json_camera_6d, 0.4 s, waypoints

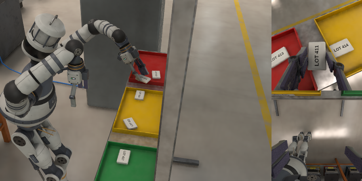R -241 27 1328, -4 81 59, -16 58 -80, 120. L 29 -82 1633, 49 82 28, -54 55 -64, 44. Camera 1972, 4 -81 -59
{"right": {"position": [-0.241, 0.027, 1.328], "rotation": [0.986, 0.125, -0.112, -0.164, 0.576, -0.801], "gripper": 0.120}, "left": {"position": [0.029, -0.082, 1.633], "rotation": [0.684, -0.164, -0.711, -0.538, 0.545, -0.643], "gripper": 0.044}}

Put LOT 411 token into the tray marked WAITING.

{"right": {"position": [-0.241, 0.027, 1.328], "rotation": [0.986, 0.125, -0.112, -0.164, 0.575, -0.801], "gripper": 0.120}, "left": {"position": [0.026, -0.120, 1.697], "rotation": [0.799, -0.289, -0.528, -0.260, 0.626, -0.735], "gripper": 0.033}}
